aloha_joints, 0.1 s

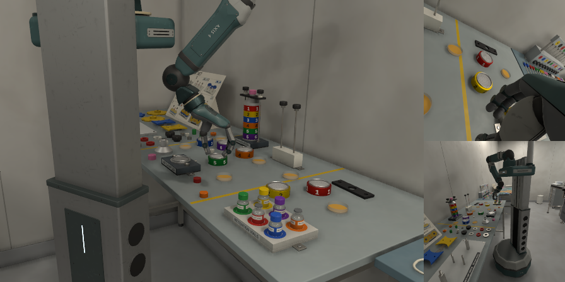R joints 73 80 142 -80 0, 145 -230 129, 0 -1 -100, 29 -96 1, 35, tips 15 22 124, 24 72 126, 7 72 125. Torso joints 968. Base. Camera -742 -731 444, 83 48 -27, 51 -86 1
[1.278, 1.391, 2.486, -1.388, -0.009, 0.36, 0.015, 0.022, 0.124, 0.024, 0.072, 0.126, 0.007, 0.072, 0.125, 0.968, 0.000, 0.000, 0.000]

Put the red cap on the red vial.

[1.124, 1.541, 2.484, -1.525, 0.000, 0.36, 0.015, 0.022, 0.124, 0.024, 0.071, 0.126, 0.007, 0.072, 0.125, 0.968, 0.000, 0.000, 0.000]
